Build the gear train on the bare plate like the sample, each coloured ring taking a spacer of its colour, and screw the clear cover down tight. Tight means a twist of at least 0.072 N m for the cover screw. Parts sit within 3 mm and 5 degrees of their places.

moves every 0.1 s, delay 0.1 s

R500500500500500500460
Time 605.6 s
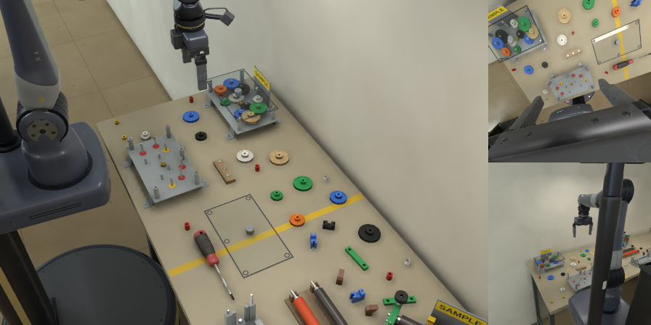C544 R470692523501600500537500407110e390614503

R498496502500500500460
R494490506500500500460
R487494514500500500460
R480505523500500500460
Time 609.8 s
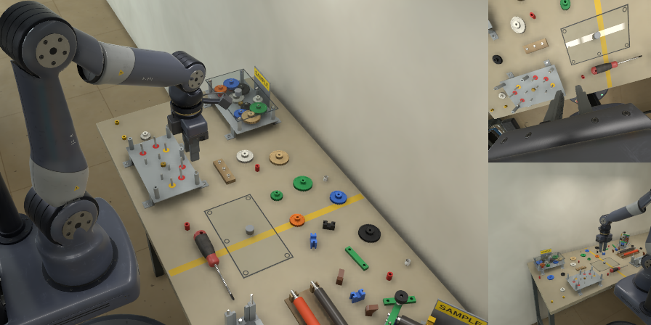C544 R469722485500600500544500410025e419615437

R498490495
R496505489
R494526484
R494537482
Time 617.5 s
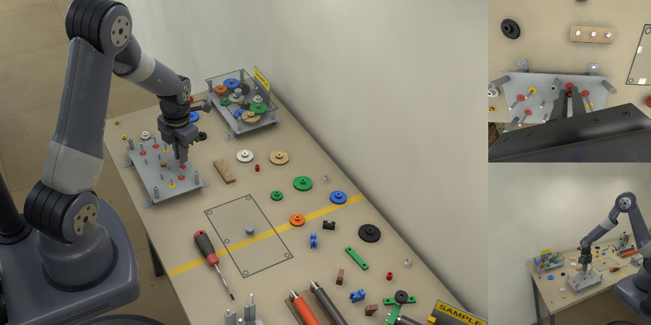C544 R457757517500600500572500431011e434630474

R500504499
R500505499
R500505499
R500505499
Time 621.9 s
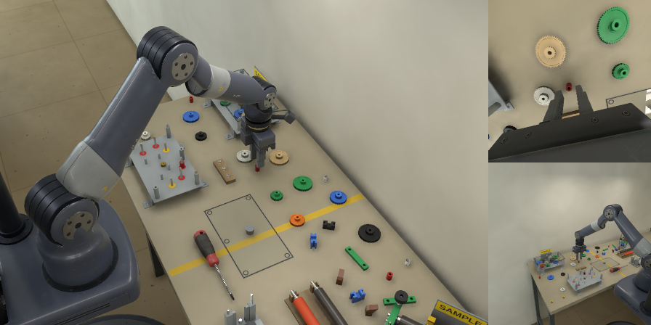C544 R509765522500600500545500410026e462650478

R499511499
R499507499
R500503499
R500501499
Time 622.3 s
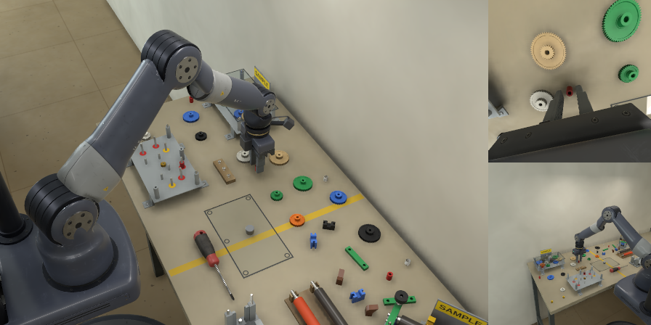C544 R509770522500600500545500410026e463653480

hold
R499499499500500500474
hold
hold
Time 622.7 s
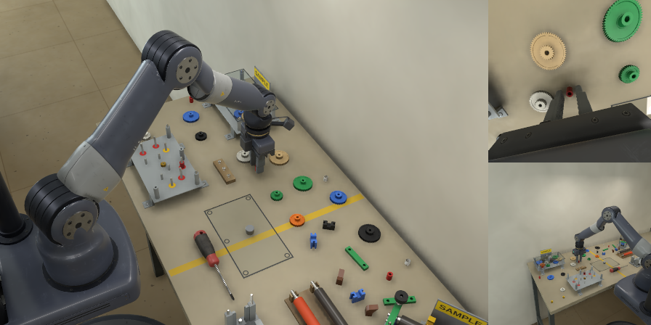C544 R509770522500600500545500410020e464653480

hold
hold
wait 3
R499489499
R498478499
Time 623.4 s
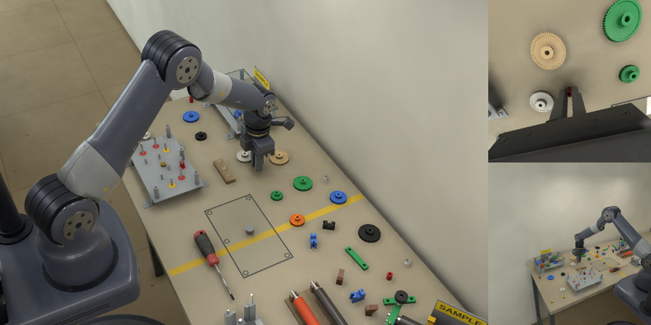C544 R509770522500600499545500410011e464653480

R490467500
R480461501
R469462502
R459467503
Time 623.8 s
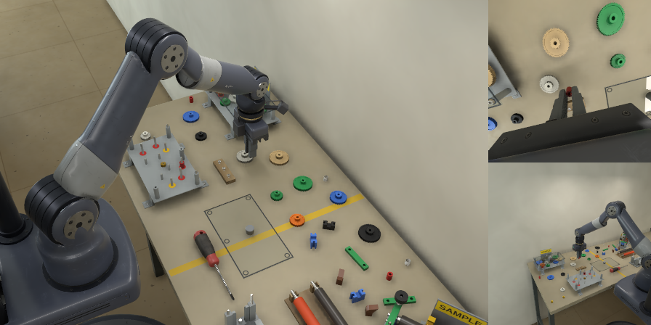C544 R503755523500600500545500410011e457644477

R453474504
R449479504
R448484504
R447488505
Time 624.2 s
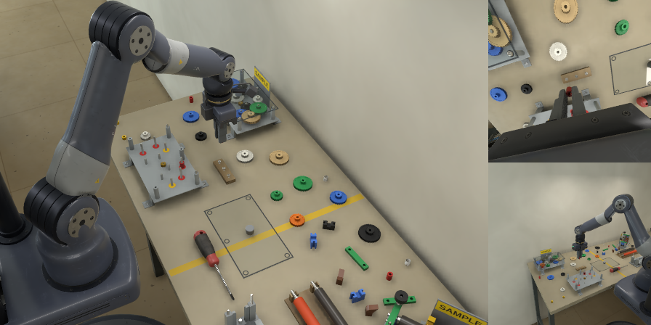C544 R481744525501600500545500410011e443633473

R445491505
R446494505
R446497505
R446500505
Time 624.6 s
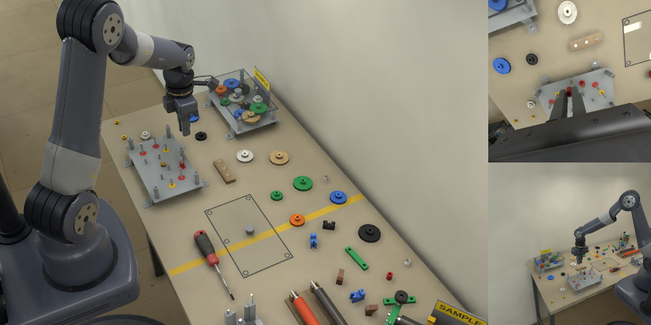C544 R457741528500600500544499410011e431627471

R445504504
R448508504
R459513504
R470517502
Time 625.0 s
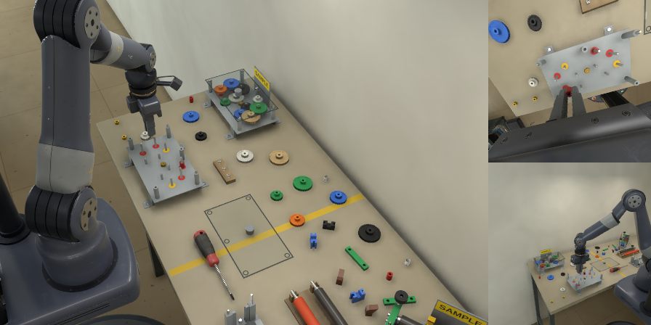C544 R434744530500600500545500410011e421625471

R485516500
R495513500
hold
R500501499
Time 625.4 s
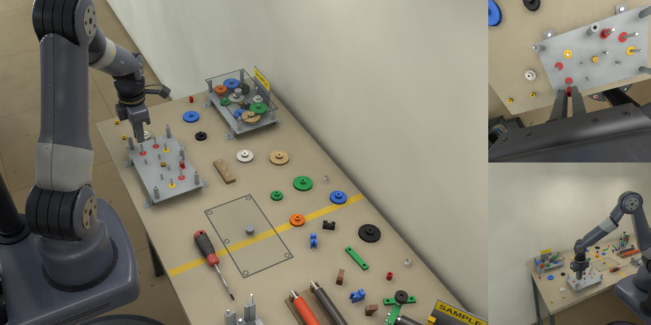C544 R428750531500600500544500410011e418628476

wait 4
R501500499
hold
R501500500
hold
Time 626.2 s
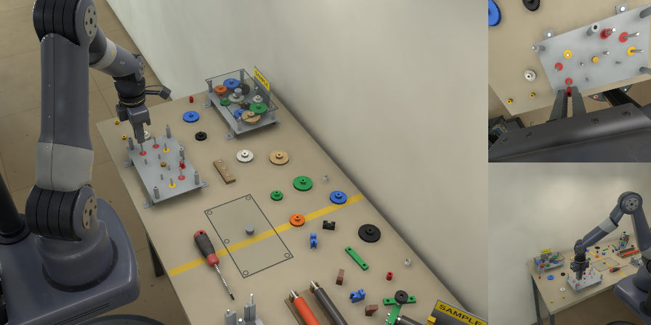C544 R428750531500600500544500410011e418628476

hold
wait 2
R500501499
R500503499
R500504499
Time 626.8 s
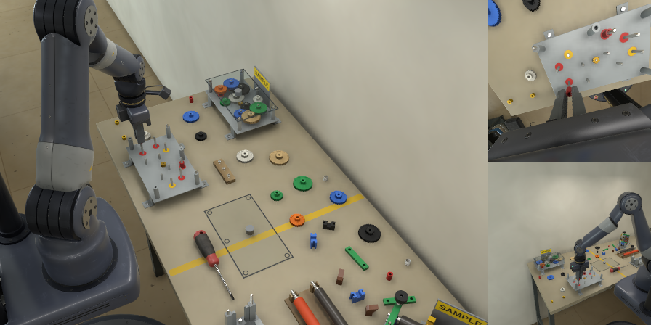C544 R428751531500600500545500410011e418628476

R500504499
R500504499
R500505499
R500505499
